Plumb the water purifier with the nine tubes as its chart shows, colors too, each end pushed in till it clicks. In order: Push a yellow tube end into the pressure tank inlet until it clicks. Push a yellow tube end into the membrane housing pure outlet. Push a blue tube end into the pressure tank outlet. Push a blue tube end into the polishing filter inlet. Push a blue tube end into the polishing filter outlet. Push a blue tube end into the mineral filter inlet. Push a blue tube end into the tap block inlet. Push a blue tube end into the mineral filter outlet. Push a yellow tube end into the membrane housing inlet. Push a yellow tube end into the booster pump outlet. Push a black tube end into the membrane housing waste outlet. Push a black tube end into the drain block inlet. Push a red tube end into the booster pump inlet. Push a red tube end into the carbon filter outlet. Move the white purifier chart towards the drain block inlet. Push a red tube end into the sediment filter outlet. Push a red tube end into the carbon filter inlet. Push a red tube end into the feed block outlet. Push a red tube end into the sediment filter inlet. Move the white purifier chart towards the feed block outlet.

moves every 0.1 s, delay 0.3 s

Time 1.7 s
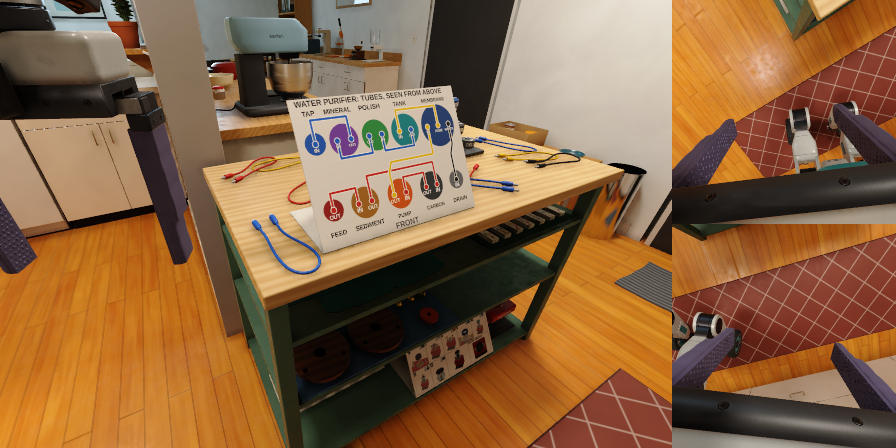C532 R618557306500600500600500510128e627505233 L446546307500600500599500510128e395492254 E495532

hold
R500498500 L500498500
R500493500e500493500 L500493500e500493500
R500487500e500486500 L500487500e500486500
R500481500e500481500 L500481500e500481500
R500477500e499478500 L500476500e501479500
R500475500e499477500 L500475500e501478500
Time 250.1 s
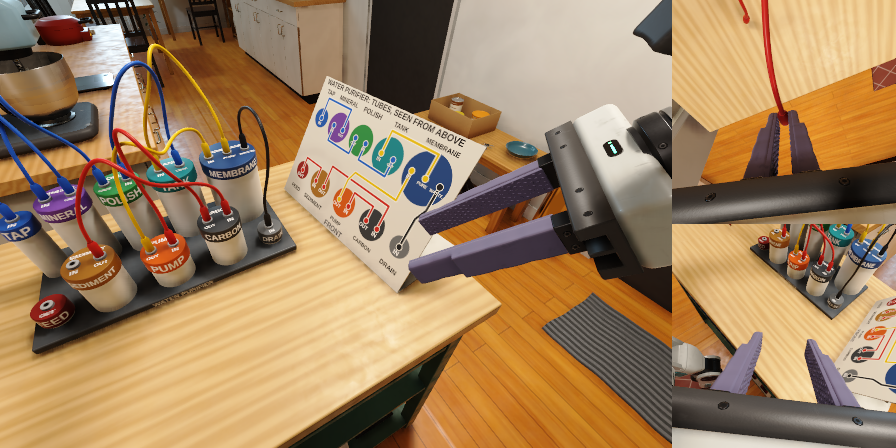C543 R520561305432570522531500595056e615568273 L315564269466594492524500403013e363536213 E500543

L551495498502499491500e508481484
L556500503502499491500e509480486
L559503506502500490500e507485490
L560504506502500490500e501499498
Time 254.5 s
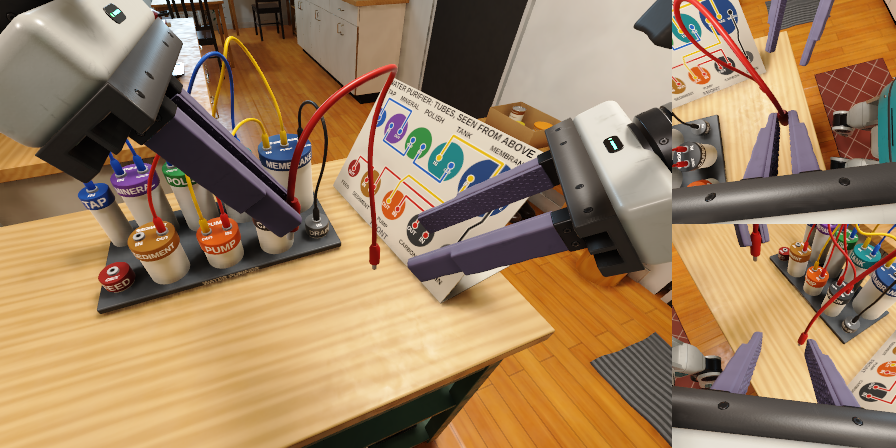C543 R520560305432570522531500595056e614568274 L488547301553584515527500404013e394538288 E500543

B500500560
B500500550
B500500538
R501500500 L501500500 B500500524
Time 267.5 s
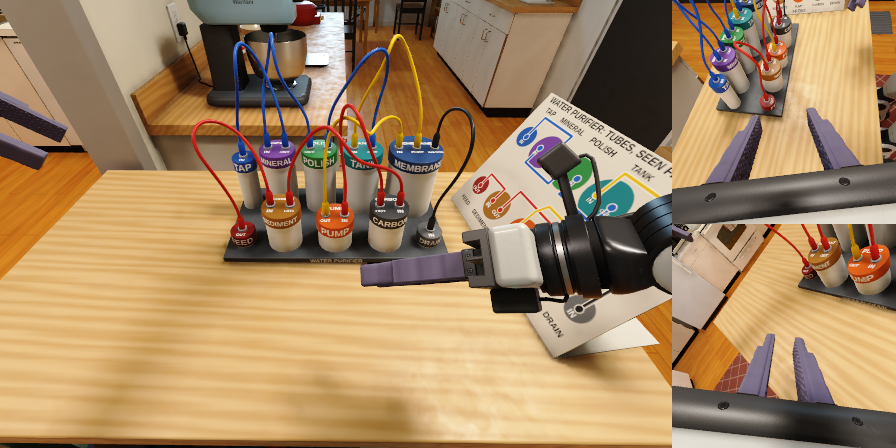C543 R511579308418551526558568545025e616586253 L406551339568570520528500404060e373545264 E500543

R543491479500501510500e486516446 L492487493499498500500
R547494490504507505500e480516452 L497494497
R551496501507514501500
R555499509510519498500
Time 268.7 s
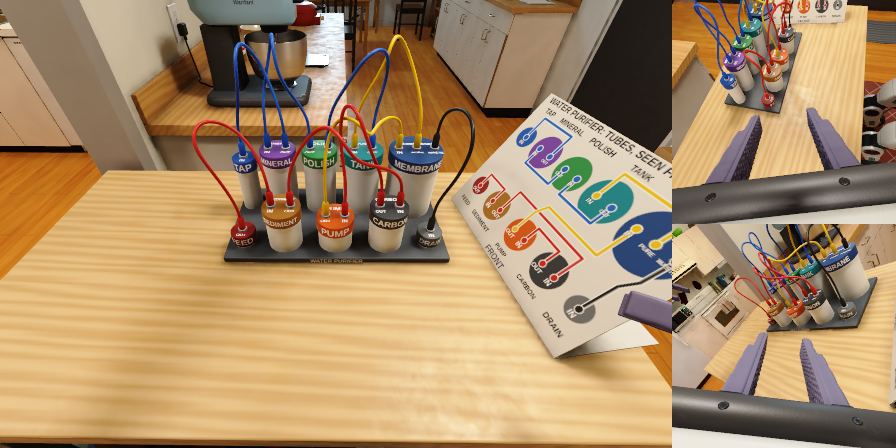C543 R575571297430524568562567540044e599600196 L396535331567570525535499406060e370535259 E500543

R562497511512524495500
R563497509512525496500
R549497506509520497500
R523499503
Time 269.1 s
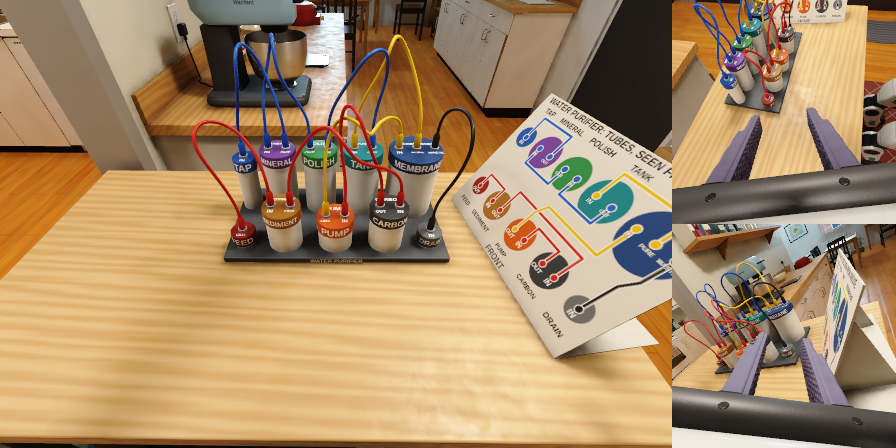C543 R601570303460512591578556527044e588605196 L396535331567570524535499406060e370535259 E500543

R506500501501503500500
R501500500501501500500
hold
hold
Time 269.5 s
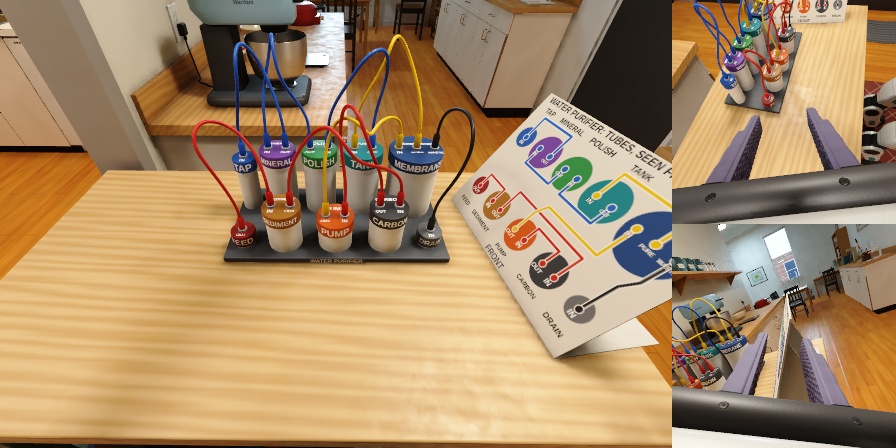C543 R621569306485501599586550513044e582609200 L396535331567570524535499406060e370535259 E500543

R499501510
R499502520
R498502523
R498501521
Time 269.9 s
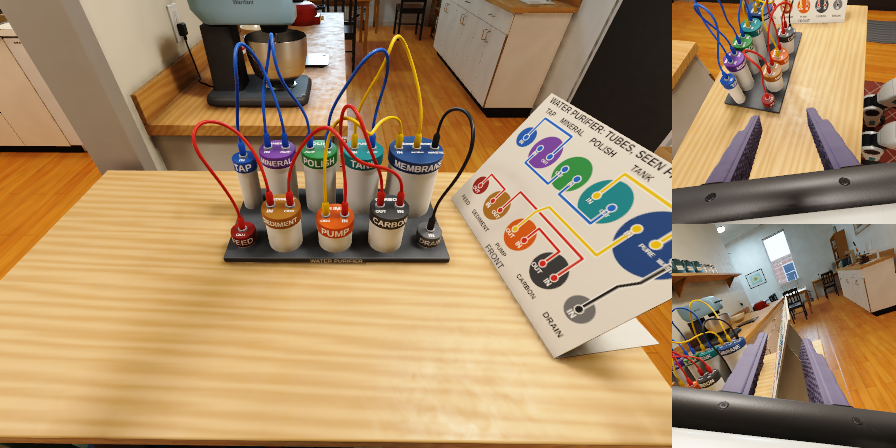C543 R621569306486500599586550512044e581610200 L396535331567570524535499406060e370535259 E500543

R498500520
R498500521
R497500521
R497500519
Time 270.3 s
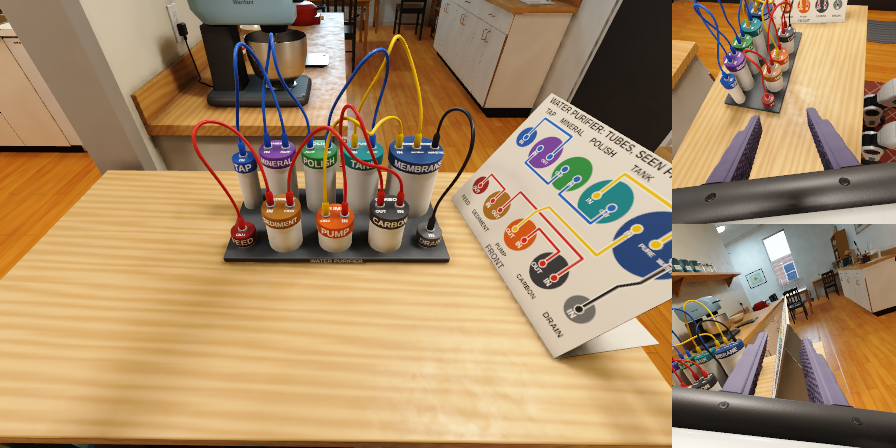C543 R620569315485500599586550513044e584610205 L396535331567570524535499406060e370535259 E500543

R498500511
hold
hold
R500500500500500500460
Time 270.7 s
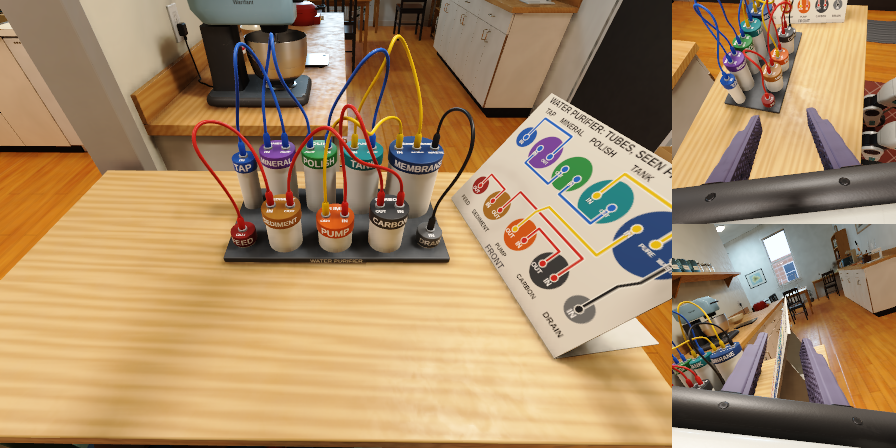C543 R619569324485500599586550512044e587611210 L396535331567570524535499406060e370535259 E500543

R500500500501500500460
R500500500501500500460
R500500500500500501469
hold
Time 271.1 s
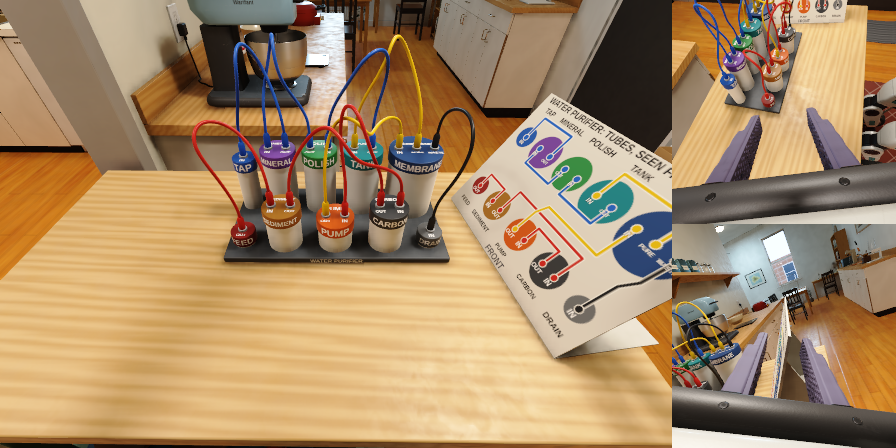C543 R618569325486500599586550512042e587611211 L396535331567570524535499406060e370535259 E500543

R500500500
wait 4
R501493499
R503487496499498500500
R510484488500495500500
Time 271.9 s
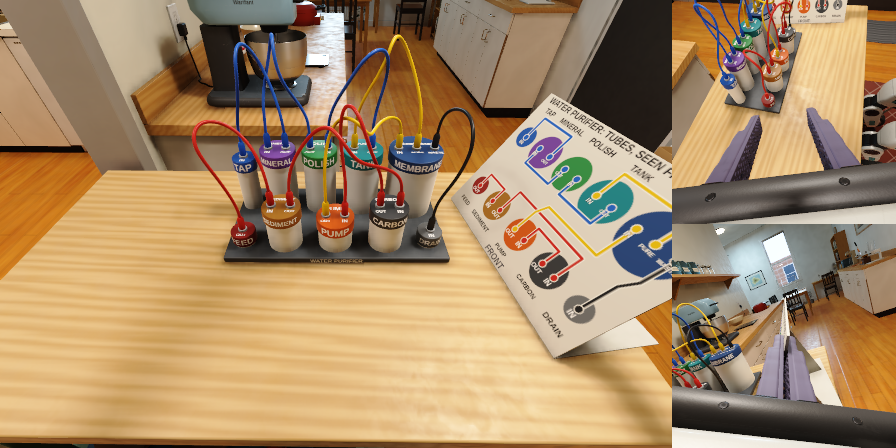C543 R619569325486500599586550513003e587611211 L396535331567570524535499406060e370535259 E500543

R519486481502491500500
R527490474503488500500
R532496470502486500500
R532498469502485501500
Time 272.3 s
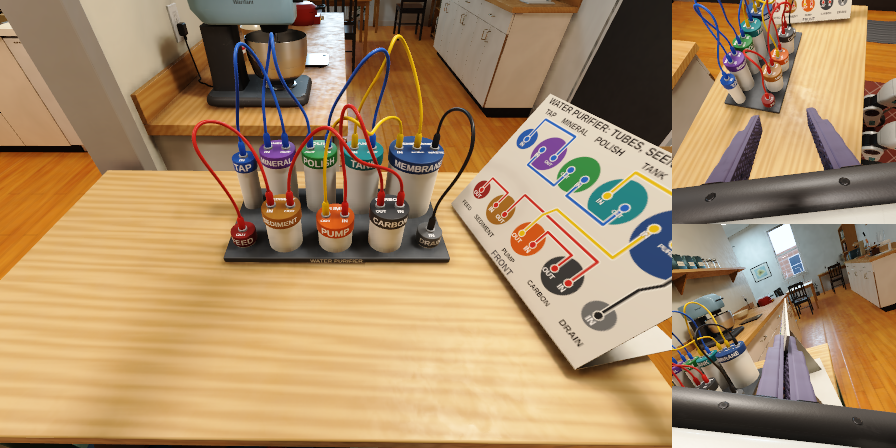C543 R622565321479503598585550517003e593608211 L396535331567570524535499406060e370535259 E500543

R528498470503484501500
R523498472503484501500
R518499475502484501500
R511499478502484501500
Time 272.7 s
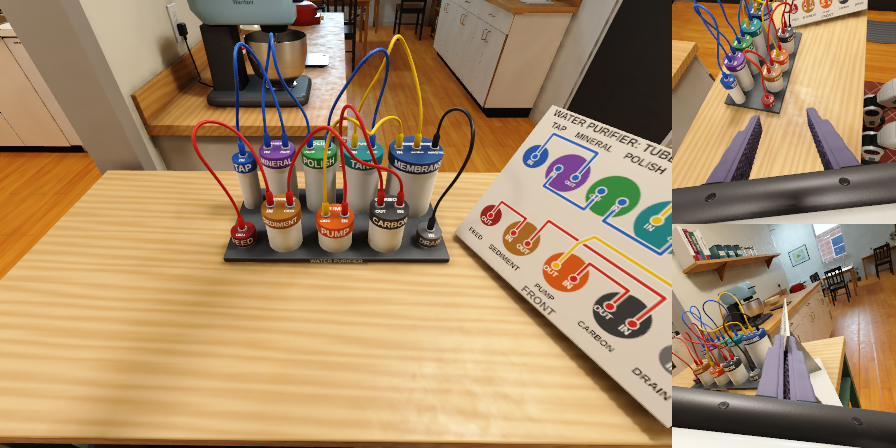C543 R635563308455503589577551538003e608599212 L396535331567570524535499406060e370535259 E500543

R504499481502483501500e522473507
R495500484501483501500e519474504
R485500487500483501500e511483506
R472500490501483501500e504495505
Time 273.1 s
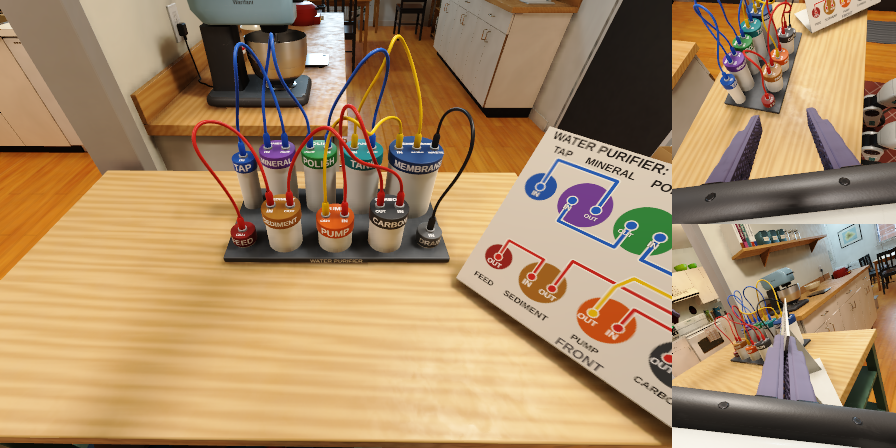C543 R641562296429501570561550561003e624583218 L396535331567570524535499406060e370535259 E500543

R461500493501483501500e499502499
R451500497500484501500e493510494
R444499500500486501500e489516494
R441500503500488502500e486520495
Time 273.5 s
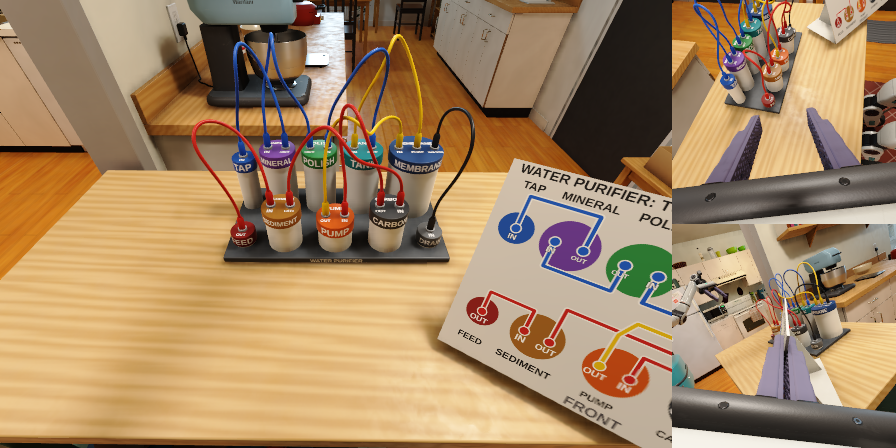C543 R632563292414501552545550574003e627578220 L396535331567570524535499406060e370535259 E500543

R442499504500490502500e486519496
R443499505500492502500e486518497
R443499506500493501500e487516498
R443500507500493501500e488514500
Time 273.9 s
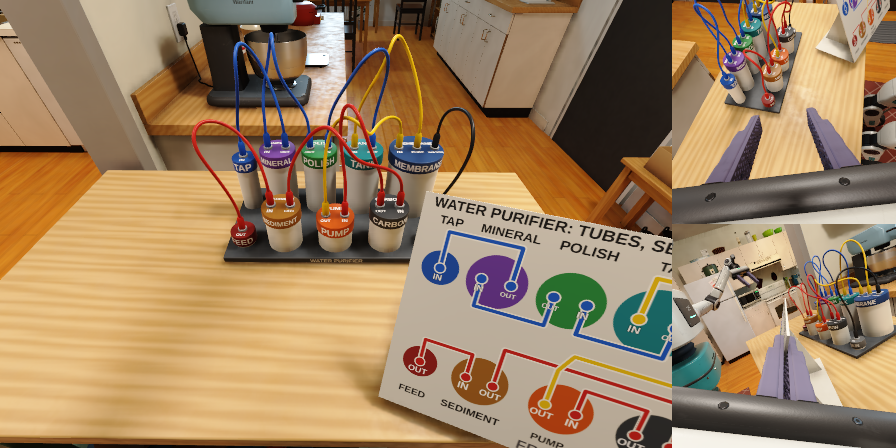C543 R608563292406502533529550581003e623583217 L396535331567570524535499406060e370535259 E500543

R443500507500494502500e487515504
R443499508500495502500e485517507
R443499508500495502500
R443499509500496502500
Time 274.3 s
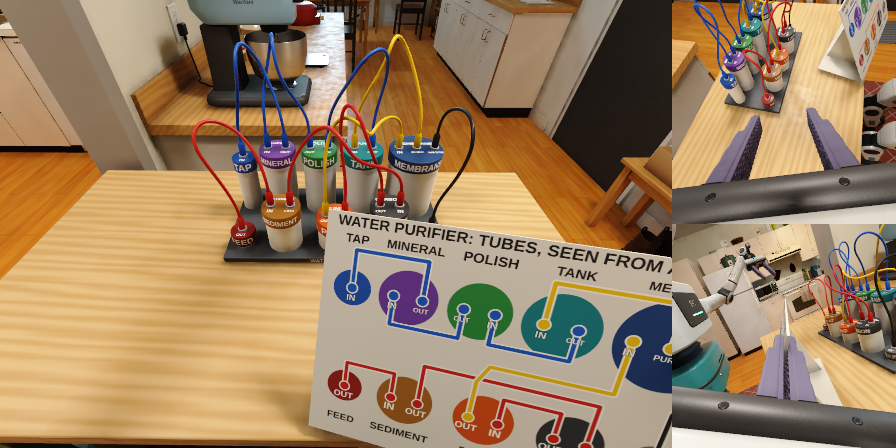C543 R579563294402502521519550585003e617592217 L397535331567570524535499406060e370535259 E500543

R444499510500496502500
R444499509499497501500
R443499510499497501500
R443498510500497502500
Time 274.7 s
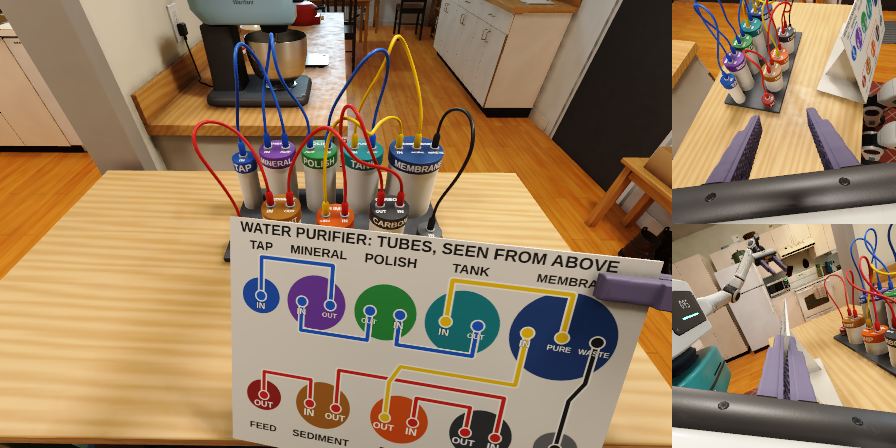C543 R557563297401501515514550586003e613596220 L397535331567570524535499406060e370535259 E500543

R444498511500497502500e491507524
R444499511500498502500e490507527
R444499511499498501500e485508531
R444498512499498501500
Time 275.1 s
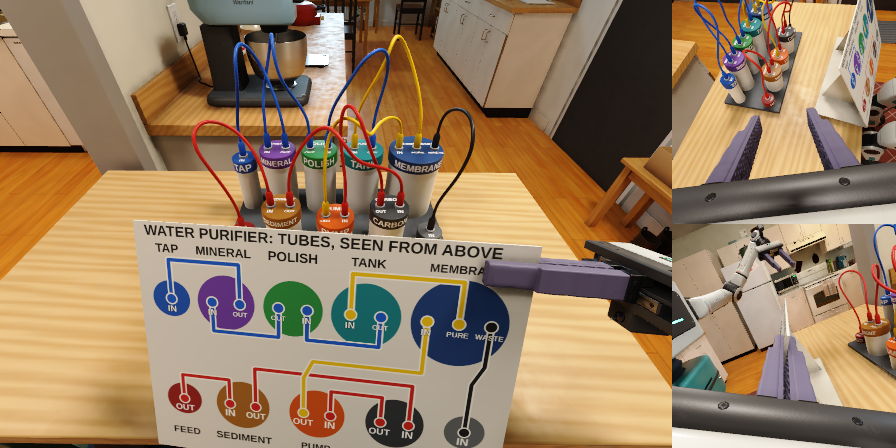C543 R532563301400501510509550586003e609599229 L396535331567570524535499406060e370535259 E500543

R444498513500498502500
R444498514500498502500
R444497514
R445498515500499502500
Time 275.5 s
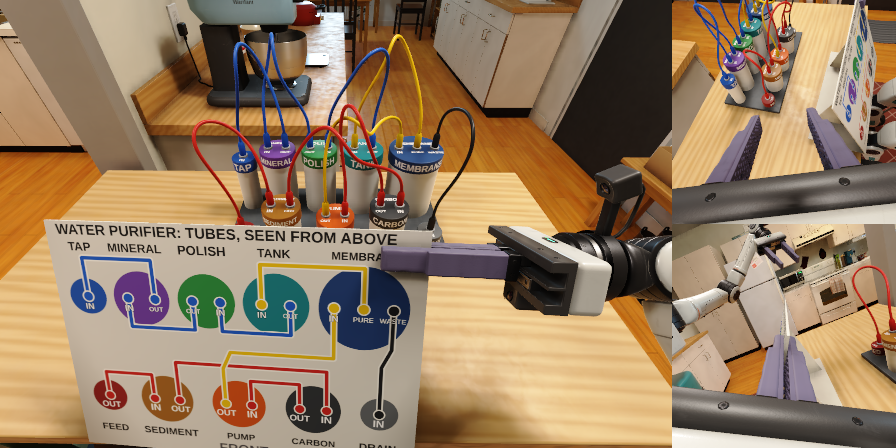C543 R507564305400502506506550586003e604602242 L397535331567570524535499406060e370535259 E500543

R445498517
R445497520499499502500
R448498522499499502500
R457500523
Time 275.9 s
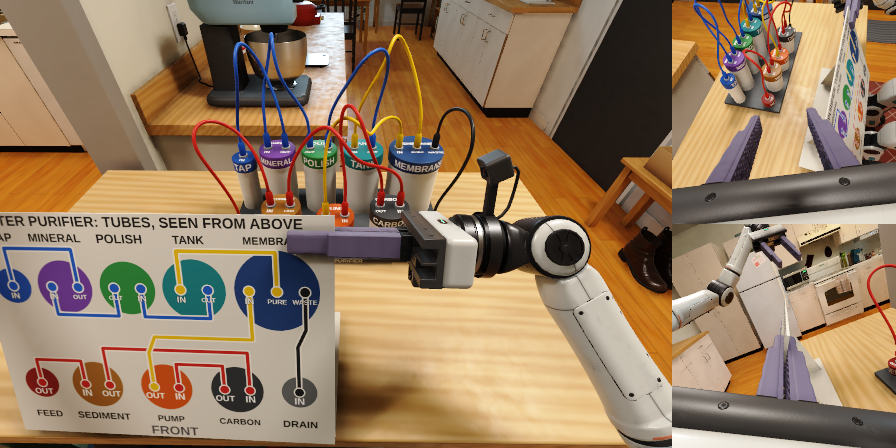C543 R482564311400502503504549587003e590604258 L397535331567570525535499406060e370535259 E500543

R468503523500500502500
R481507519
R491510514
R498509508
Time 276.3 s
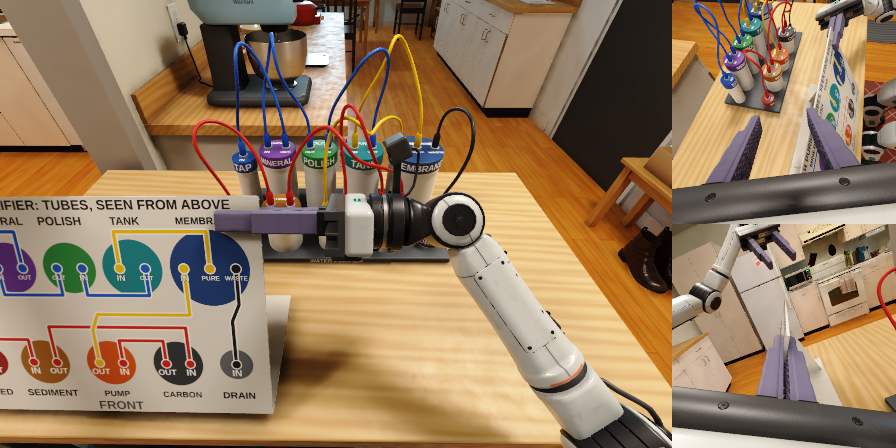C543 R460565321400502501501550587003e571601272 L397535331567570525535499406060e370535259 E500543

R500508504
R500505502
hold
hold
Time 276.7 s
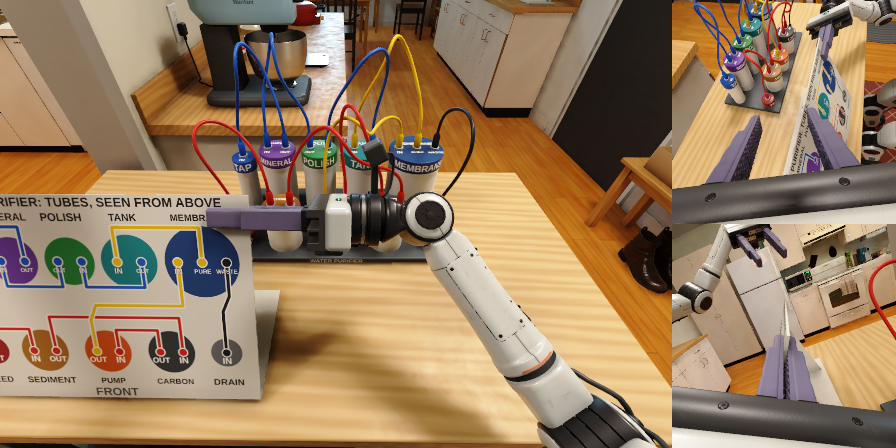C543 R458569325400500501500550586003e568602272 L396535331567570524535499406060e370535259 E500543

R499502500500500499522
hold
hold
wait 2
R501500500
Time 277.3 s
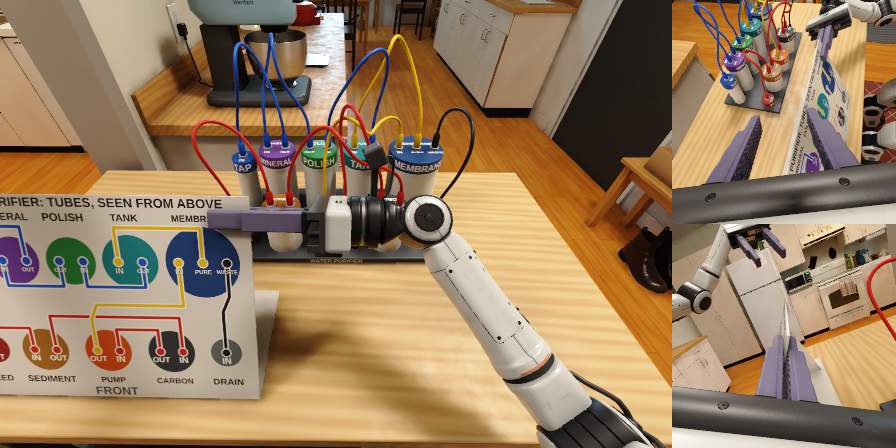C543 R458569325400500501500550587015e567602272 L396535331567570524535499406060e370535259 E500543

R503500500
R507500500
R516500500
R526500499
R535499499
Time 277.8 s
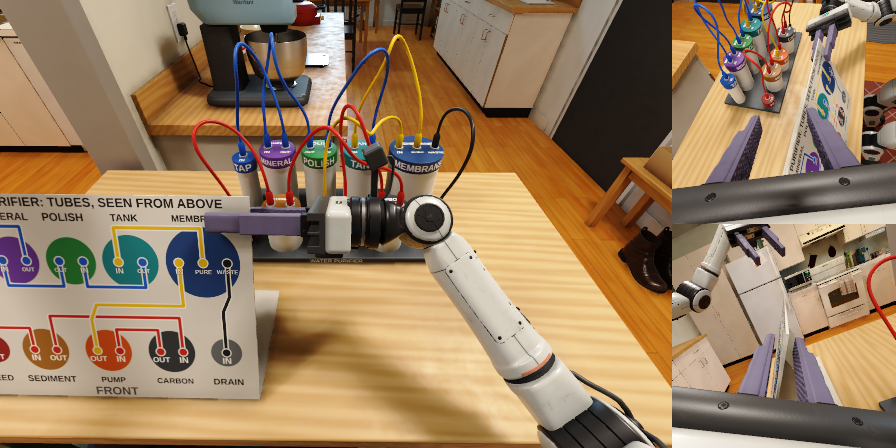C543 R458570325400500501501550587025e568602271 L396535331567570525535499406060e370535259 E500543

R541498497501500499500
R544496494503500495535
R544493488507501491500
R544489483509501487500
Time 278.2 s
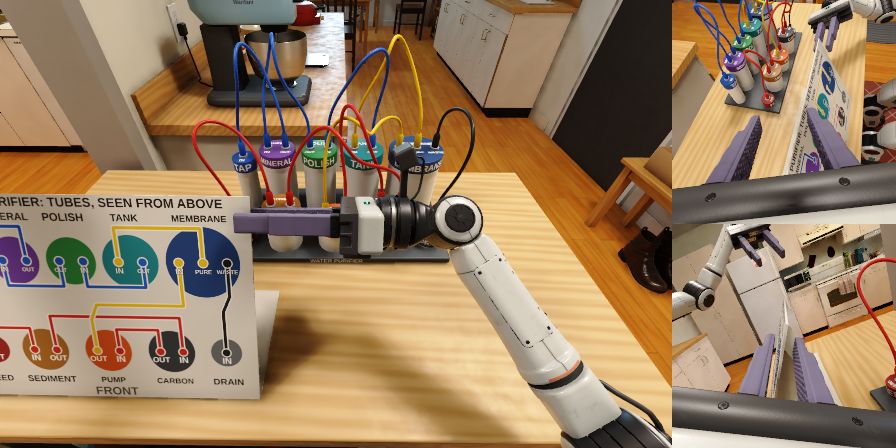C543 R469570325400500501501550587025e575603269 L396535331567570524535499406060e370535259 E500543

R543487480510502483500
R543486480511503480500
R544486479510504479500
R544485480509504479500
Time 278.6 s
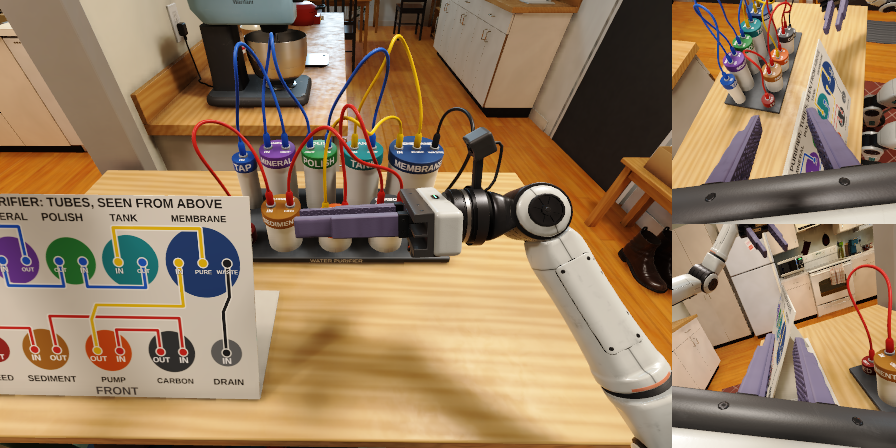C543 R489567320401513504509541591033e592598266 L396535331567570524535499406060e370535259 E500543

R543486481508505479500
R537488484506505482500
R526492488504504487500
R515495494502502493500
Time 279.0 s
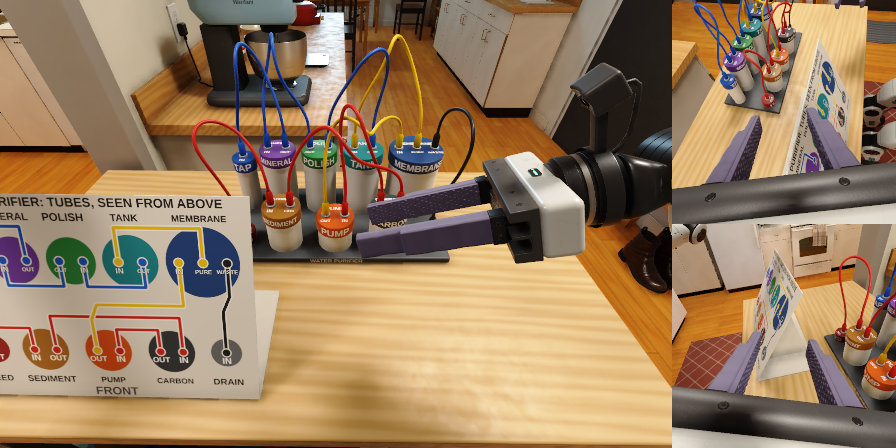C543 R509560312410541514525521595060e611583265 L396535331567570524535499406060e370535259 E500543

R506497498
R501499500500500499500
R500500500
hold
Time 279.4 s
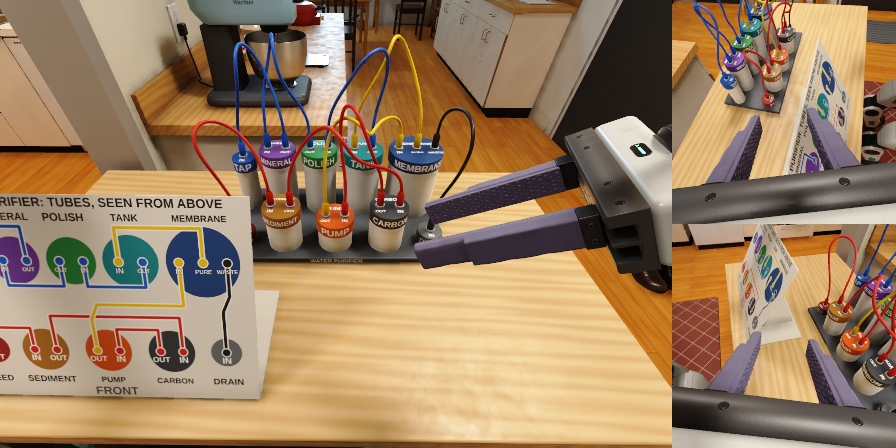C543 R521557307421557523534509594060e620572264 L396535331567570525535499406060e370535259 E500543

hold
hold
hold
hold
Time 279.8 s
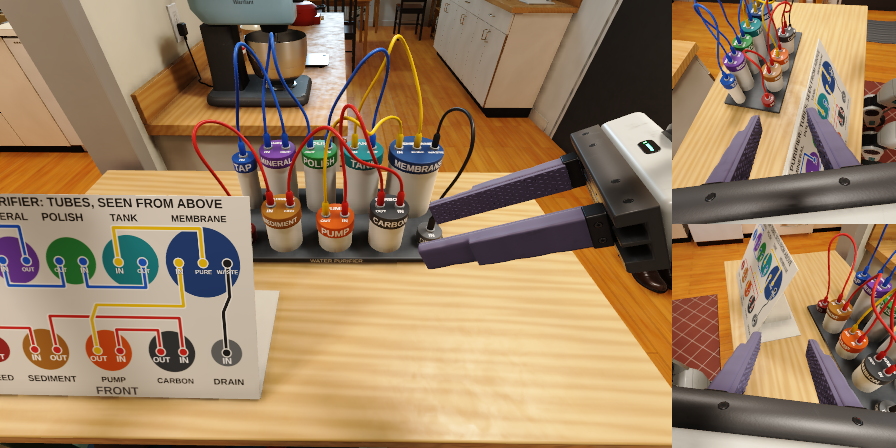C543 R521556306422558523534508594060e620571264 L396535331567570524535499406060e370535259 E500543

hold
hold
hold
hold
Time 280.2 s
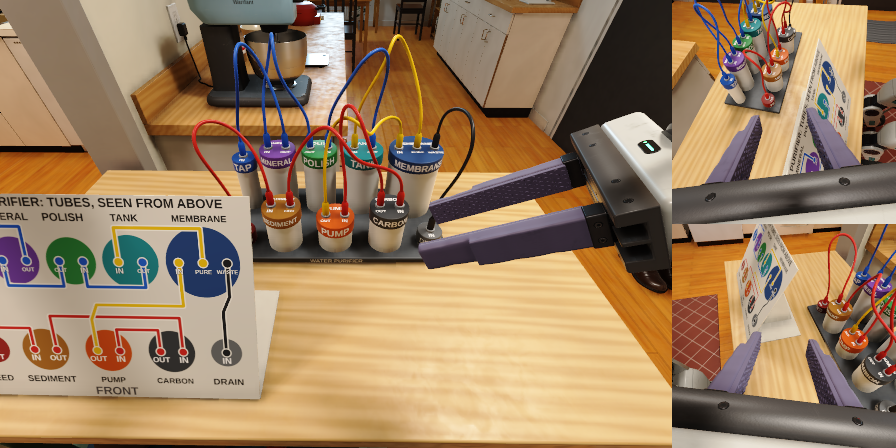C543 R521556306422558523534508594060e620571264 L396535331567570524535499406060e370535259 E500543

hold
hold
hold
hold
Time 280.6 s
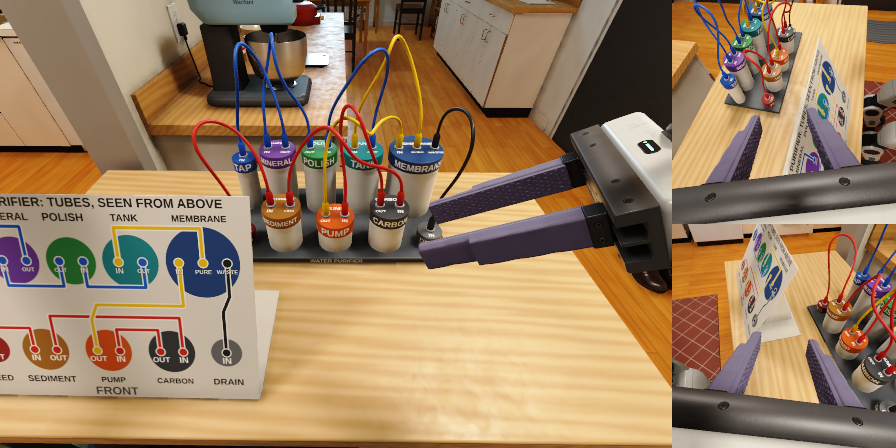C543 R521556306422558523534508594060e620571264 L396535331567570524535499406060e370535259 E500543

done
